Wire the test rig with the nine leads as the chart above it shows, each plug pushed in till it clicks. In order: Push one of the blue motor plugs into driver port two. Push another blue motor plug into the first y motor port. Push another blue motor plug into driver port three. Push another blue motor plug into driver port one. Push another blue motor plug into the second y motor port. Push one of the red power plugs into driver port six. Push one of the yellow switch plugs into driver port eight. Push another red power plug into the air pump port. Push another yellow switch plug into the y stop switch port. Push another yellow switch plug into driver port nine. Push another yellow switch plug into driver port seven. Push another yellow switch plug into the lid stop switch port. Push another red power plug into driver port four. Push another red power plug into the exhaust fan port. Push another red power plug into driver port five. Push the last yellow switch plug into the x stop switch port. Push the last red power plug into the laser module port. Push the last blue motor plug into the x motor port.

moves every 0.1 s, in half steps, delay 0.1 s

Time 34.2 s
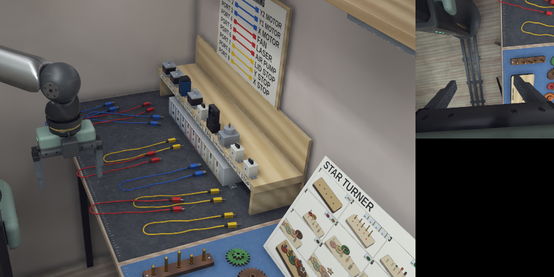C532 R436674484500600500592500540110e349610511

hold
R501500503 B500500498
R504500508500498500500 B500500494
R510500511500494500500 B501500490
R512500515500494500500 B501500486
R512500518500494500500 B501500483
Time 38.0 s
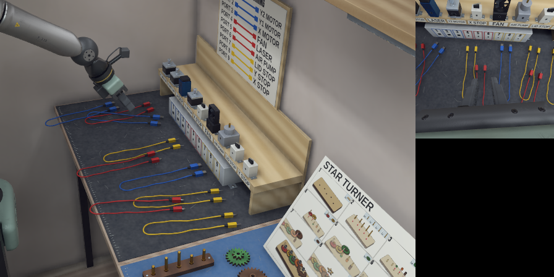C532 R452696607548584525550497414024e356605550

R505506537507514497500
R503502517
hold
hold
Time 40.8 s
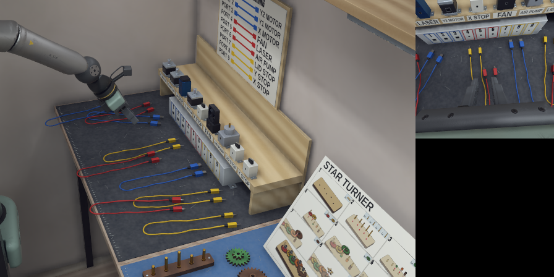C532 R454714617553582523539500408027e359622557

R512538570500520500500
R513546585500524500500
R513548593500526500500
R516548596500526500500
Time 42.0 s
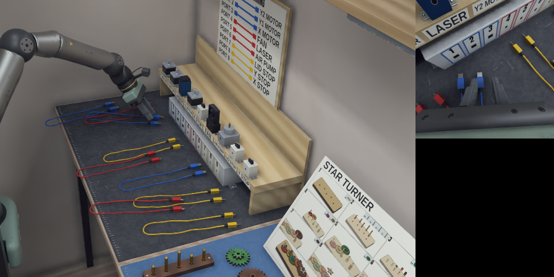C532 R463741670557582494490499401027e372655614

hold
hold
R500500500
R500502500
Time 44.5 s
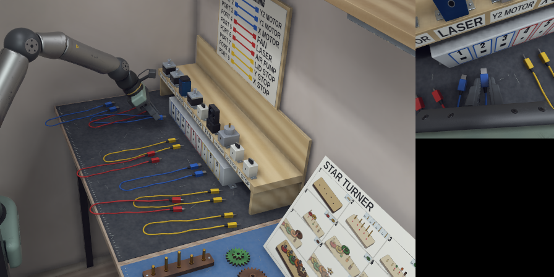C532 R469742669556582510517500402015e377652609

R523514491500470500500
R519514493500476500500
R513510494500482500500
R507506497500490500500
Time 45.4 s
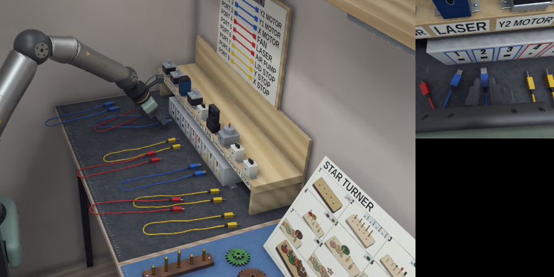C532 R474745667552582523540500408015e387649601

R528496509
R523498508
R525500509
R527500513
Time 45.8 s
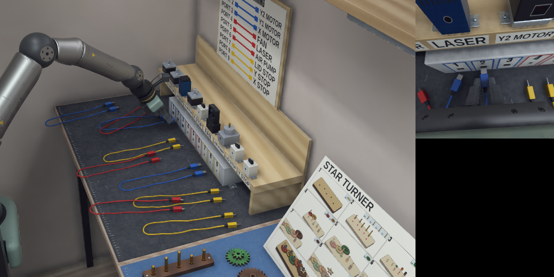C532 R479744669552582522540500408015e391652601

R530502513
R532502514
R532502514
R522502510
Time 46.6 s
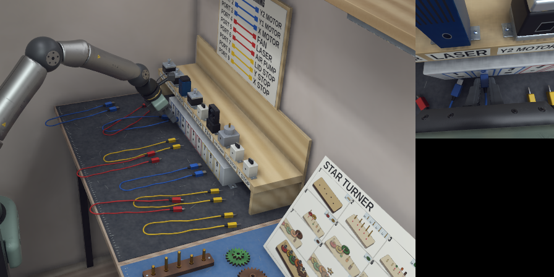C532 R482744670551583522540500408015e394654602

R500500500
hold
hold
R501500498501500498511
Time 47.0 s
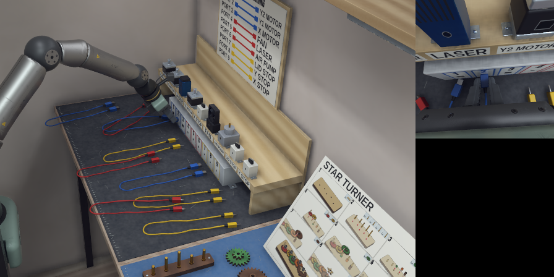C532 R482744670552582522540500408015e393654602

hold
R500500500
hold
R497496501
R492486497
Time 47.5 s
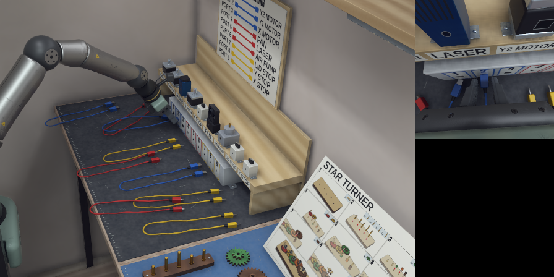C532 R482744670553582523540500408026e393654602

R488480500500504500500
R488476504501508498500
R487480513501514496500
R485486519502522494500
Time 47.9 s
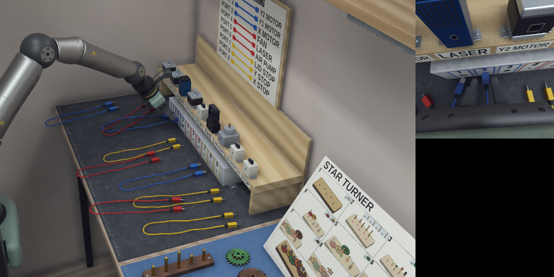C532 R480740670554582522537500407026e390652602

R485494526503528492500
R486498529501530491500e463530550
R484504532501532491500e466540552
R485512533501532491500e469548554
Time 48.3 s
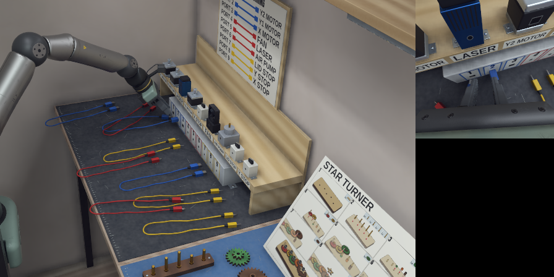C532 R477738675561578511518500402026e381656611

R485514531499530490500e474552550
R488514526499526490500
R490510519500520493500
R493508514501514496500
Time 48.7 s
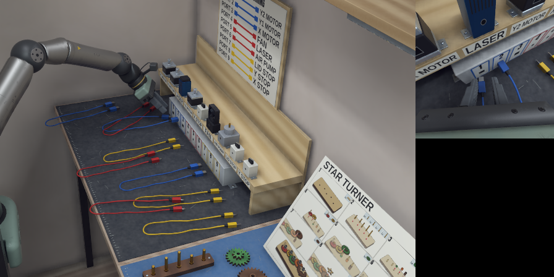C532 R473741683568573496494500400026e375669623

R497504505499508497500
R498502503
hold
hold
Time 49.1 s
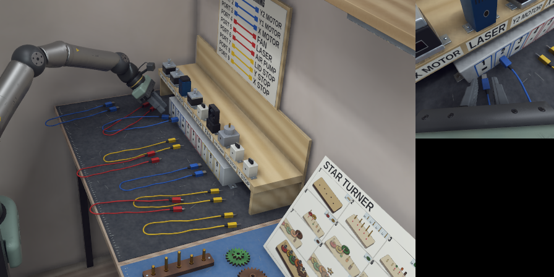C532 R473742684569572492488500401026e375671625

R501504498500498500500
R501512498500494500500
R501522498500492500500
R498530499500490500500
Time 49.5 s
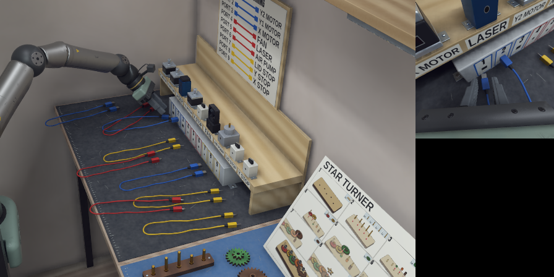C532 R473744684569572494492500400026e375671625

R498530499
R500520500
R501510498
hold
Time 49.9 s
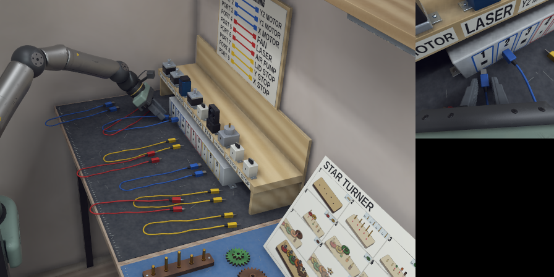C532 R473749684569572496495500400026e374672625

R500500500
hold
R500500500500500500474
hold
hold
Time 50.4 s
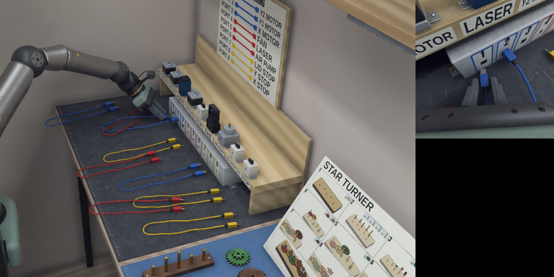C532 R473749684569572496495500400015e374672625

hold
R500498500
R499488502500498500500
R496476502
R485462505500492500500
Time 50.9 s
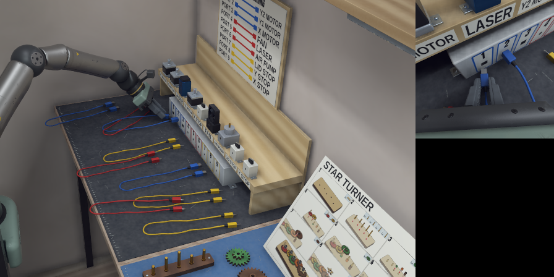C532 R473747684569572497496500400015e374671625

R473454508500488500500
R468452515500484500500
R470454523500482500500
R472454535500480500500
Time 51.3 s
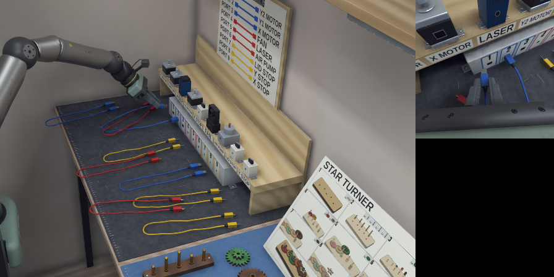C532 R466736687569572505507500400015e370662621

R475454548500478500500
R478452567500476500500
R479450579500472500500
R481452581500472500500
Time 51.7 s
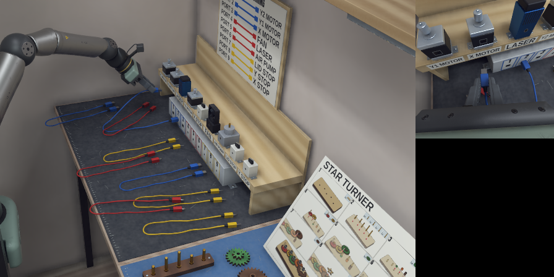C532 R461727699567572516523500403015e370660619

R483460573502474501500
R488474554502482501500
R492484533501490498500
R497494515501494498500
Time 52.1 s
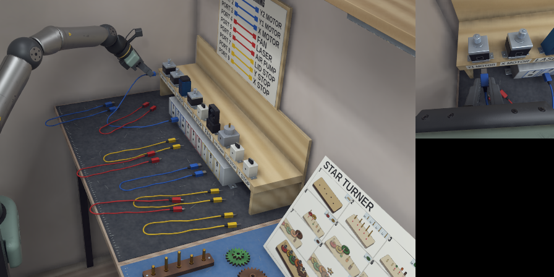C532 R458719713564572527539500408015e375664620

R499498504
hold
hold
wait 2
R511496502
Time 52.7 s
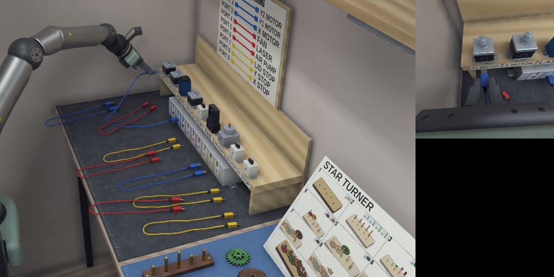C532 R458719714564572528540500408015e375664620

R523494505
R526498508
R523500508
R524500511
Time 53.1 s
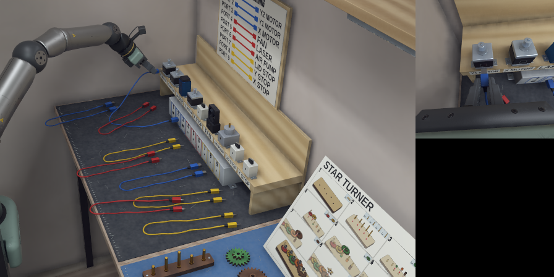C532 R462718715564572528540500408015e378667621

R527498513
R527500513
R529502514
R529502514
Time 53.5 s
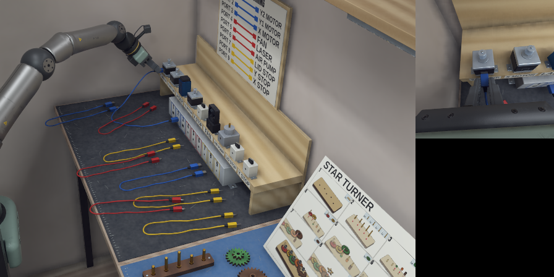C532 R466718717563573527539500408015e384675624

R521502509
R513502506
R503502502
R500500500
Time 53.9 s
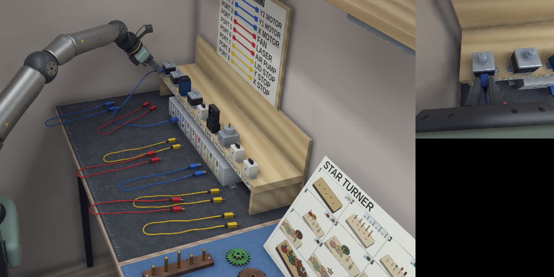C532 R466718717563573527540500408015e383674623

R498500499
R498500499
hold
hold
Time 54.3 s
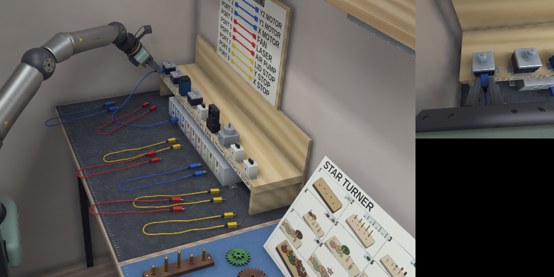C532 R466718717564572528540500408015e382672623

R497500498500502500511
hold
hold
R500498500
R497494498
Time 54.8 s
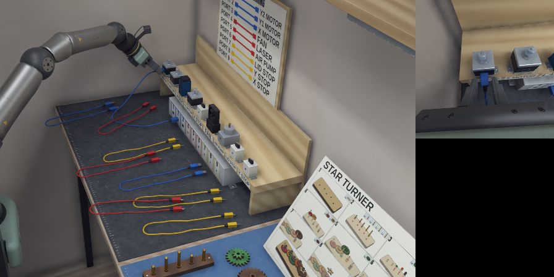C532 R466718717564572528540500408026e382672623

R489486495
R478482490499498502500
R468490484496496502500
R454504475498496503500
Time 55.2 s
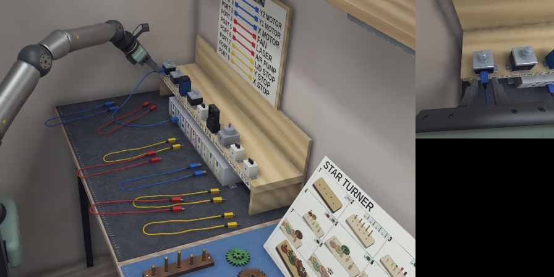C532 R463716715563572528540500408026e380668621

R440524468497494505500
R427540462496492507500
R419554459496490509500e462446468
R416562457496490509500e466454468
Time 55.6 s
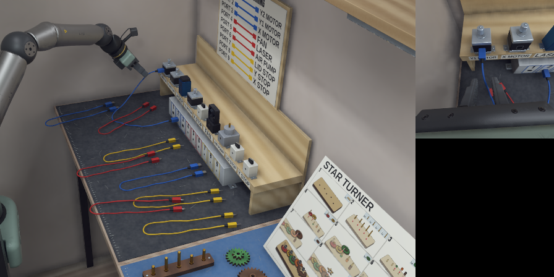C532 R448722708559575530545500411026e368653614

R417566455493490510500
R419564459493492510500
R427558462495492508500
R442548469496492507500
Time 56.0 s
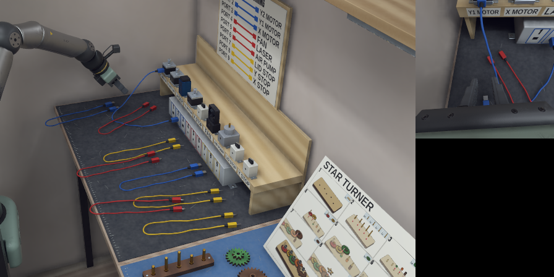C532 R431736698551580531552500414026e361647609

R459532478
R478518490498498503500
hold
R501502498
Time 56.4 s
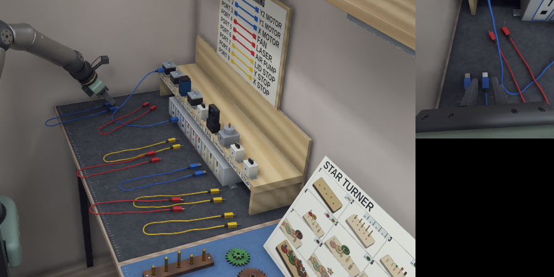C532 R423742694548582531555500416026e359645608

hold
hold
R500514500
R500530500501502498500
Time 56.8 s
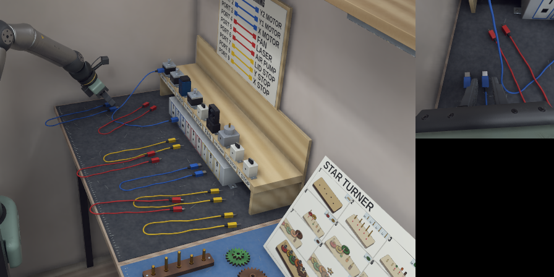C532 R423742694548582531555500416026e359646609

R500536500
R500530500
R501520498
hold
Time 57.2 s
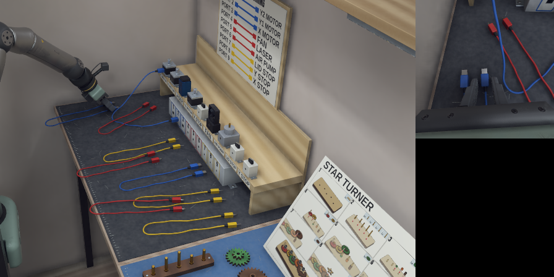C532 R423749694548582531554500416026e357649612

hold
hold
R500500500500500500474
hold
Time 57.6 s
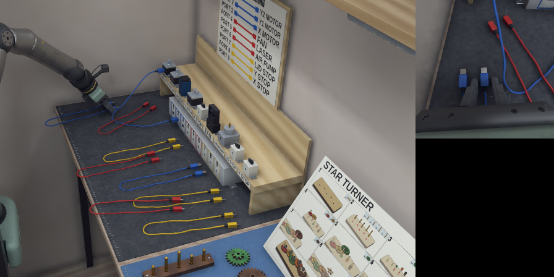C532 R423750694548582531554500416025e357649612

hold
hold
R500494500
R500482500
R499466497500502500500
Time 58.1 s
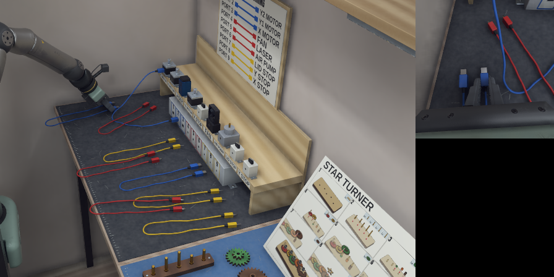C532 R423749694548582531554500416015e357649612

R499452494
R499450490500502500500
R507460486500502500500
R520472477500504500500
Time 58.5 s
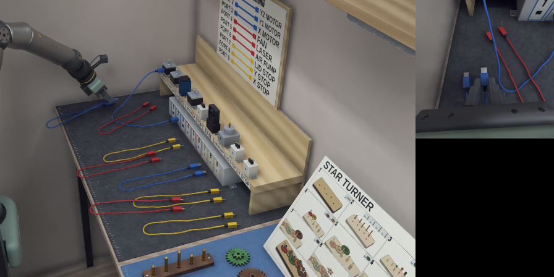C532 R423739692549582530553500415015e357644607

R535476465500504500500
R551480455500504500500
R565486445500504500500
R574490439500506500500
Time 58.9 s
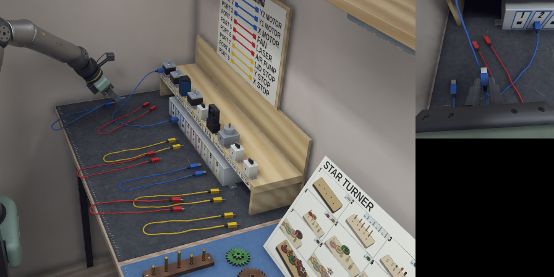C532 R432734684550582529550500413015e360640602

R576490435500506500500
R574492439498504499500
R569494442500504500500
R562498450500506500500
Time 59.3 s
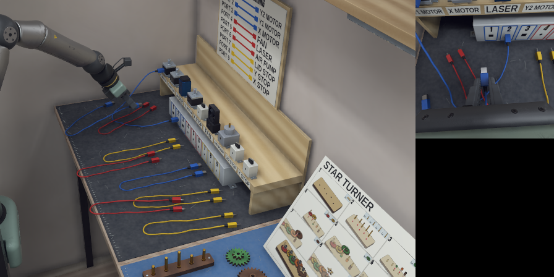C532 R448732670551582527547500412015e367637596

R556502458
R554508466500504500500
R555514471500504500500
R553520475500504500500
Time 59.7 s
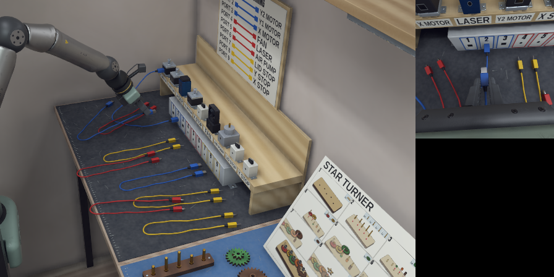C532 R462733660552582525543500410015e376638592

R552528479
R553532485500504500500
R553538489
R542536494500502500500
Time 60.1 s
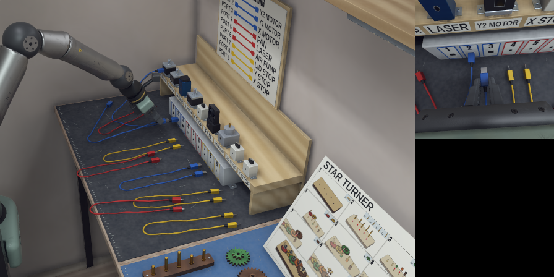C532 R473739657552582523541500409015e383642594

R531526496
R517514499501502498500
hold
hold
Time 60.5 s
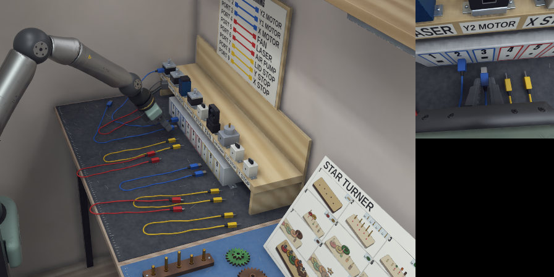C532 R478745656553582523540500408015e388646596

hold
R500500500
R506498502
R518496502
R525496502e522508493
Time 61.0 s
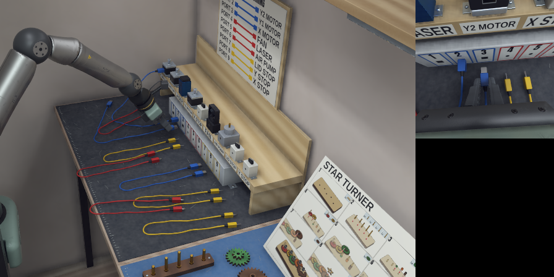C532 R479744657553582523540500408015e388646596

R523498505e522510495
R522500510e519512500
R524502514
R528500511
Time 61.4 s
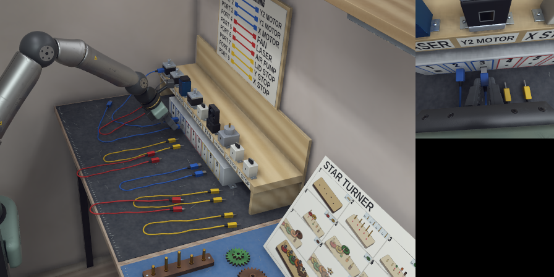C532 R484744658553582523540500408015e393649596

R532500514501500498500
R532500514
hold
R519500508
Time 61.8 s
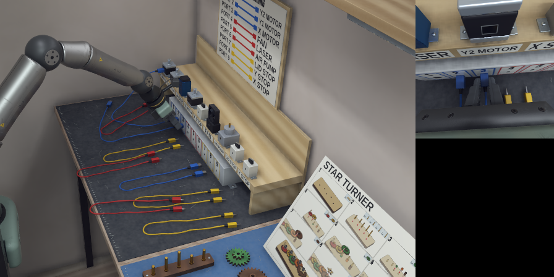C532 R487744659551583522540499408015e396651596

R511500505
R506500502
R503500499
R501500498
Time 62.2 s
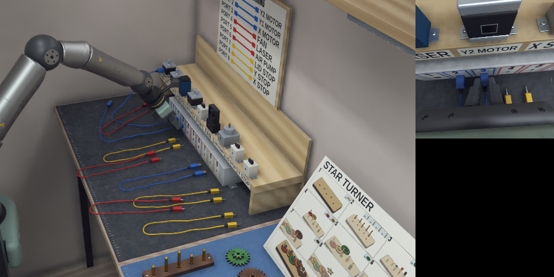C532 R487744659552582523540500408015e395650596

hold
hold
R500498500501500498511
hold
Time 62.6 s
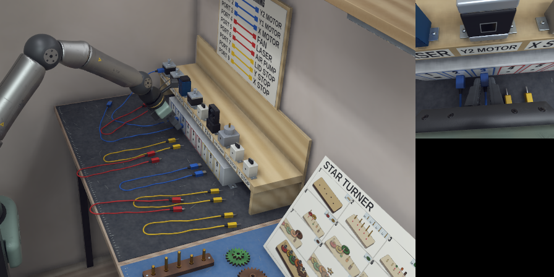C532 R487744659553582523540500408015e395650596

hold
hold
R498496499
R493488496
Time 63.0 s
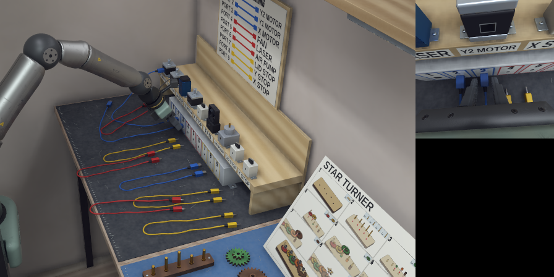C532 R487744659553581523540500408026e395650596

R492480487
R492476476
R499478461
R506482444499498502500
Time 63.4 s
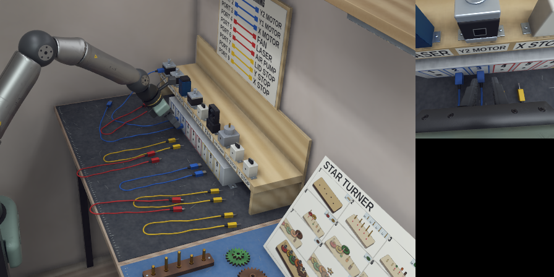C532 R485739654553581524540500408026e392645592

R516490429
R522498416
R525506411
R530508407
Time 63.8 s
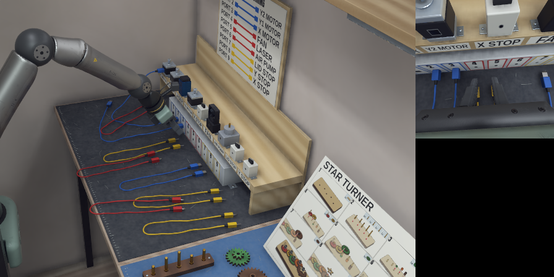C532 R489738639553582524541500409026e394642583

R534512408499498502500
R536514409
R534512415
R531510424
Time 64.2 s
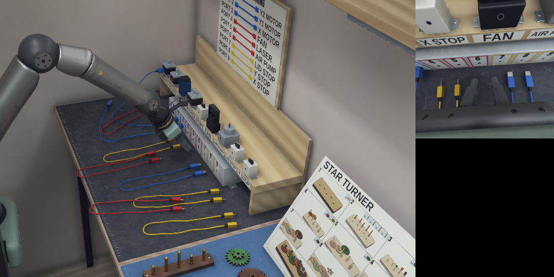C532 R496740618552582524542500409026e400640571

R524508442
R518506462
R509504482
R503502492
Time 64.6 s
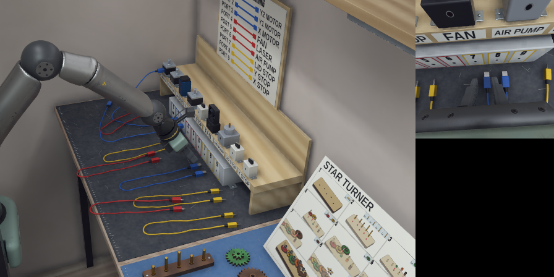C532 R501742607552582524542500409026e404640561

hold
R500498500
hold
hold
R500514500
